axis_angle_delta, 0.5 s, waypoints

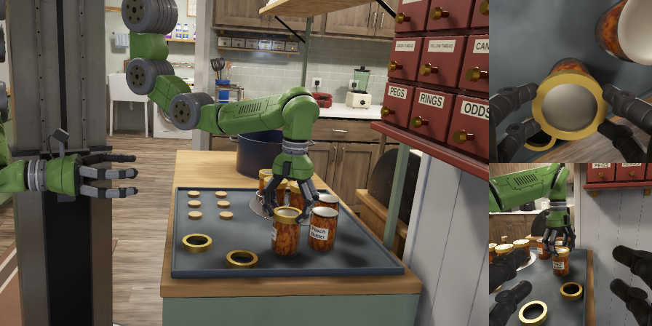R 443 34 230, 32 95 0, 95 -32 0, 81, tips 18 -49 147, 18 48 146, -18 48 146, -18 -49 147. L 520 396 114, 0 0 -100, 88 47 0, 56, tips 19 35 146, 18 -37 146, -18 -35 146, -18 34 146. Base. Camera 1211 -228 485, -79 55 -27, 56 83 7

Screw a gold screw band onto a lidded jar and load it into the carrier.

right position: 0.1 0.0 0.0; gripper: 8.1; thumb: 0.0 0.0 0.0; index: 0.0 0.0 0.0; middle: 0.0 0.0 0.0; ring: 0.0 0.0 0.0
left position: 0.0 0.1 -0.5; rotation: 0.00 0.00 -1.00 65.7; gripper: 4.1; thumb: -0.1 -2.6 -0.8; index: 0.2 3.9 -1.3; middle: 0.2 3.8 -1.4; ring: 0.2 -3.7 -1.4
base: 0.0 0.0 0.0
